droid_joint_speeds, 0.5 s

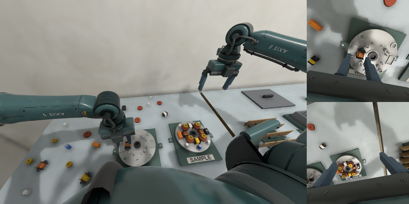R joints 141 81 -129 107 -80 99 -140, 380 -431 1023, 1 1 -100, -29 -96 -1, 110. L joints 94 19 -101 116 -91 79 -94, 337 13 892, 0 -1 -100, -19 -98 1, 35. Torso joints 362. Base. Camera 107 -30 1296, 69 -26 -68, -35 -94 0

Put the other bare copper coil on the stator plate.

[0.00, 0.00, 0.00, 0.00, 0.00, 0.00, 0.00, 0.00, 0.04, 0.56, -0.06, 0.21, -0.01, 0.01, 0.80, 0.62, 0.001, 0.000, 0.000, 0.000]
